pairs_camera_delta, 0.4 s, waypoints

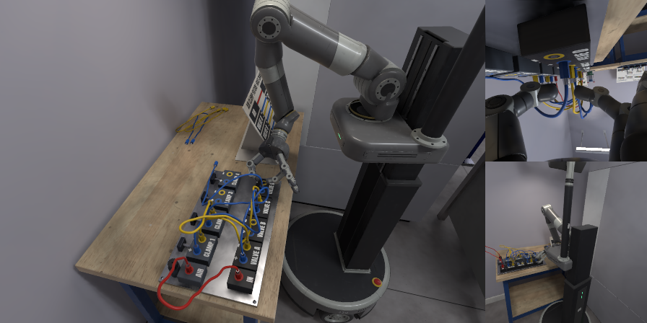R 71 71 924, -35 88 -30, 85 17 -49, 22, tips 0 -24 158, 30 117 163, 0 21 160, -30 122 159. Base. Camera 747, -2 -76 -65

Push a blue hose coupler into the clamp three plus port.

position x=-8 y=-44 z=+4 rotation rx=+0.7 ry=-0.2 rz=-0.5 thumb thumb_x=+0 thumb_y=+0 thumb_z=+0 index index_x=+0 index_y=+4 index_z=-4 middle middle_x=+0 middle_y=+0 middle_z=+0 ring ring_x=+0 ring_y=+4 ring_z=-4 | base forward=+0 left=+0 turn_left=+0.0
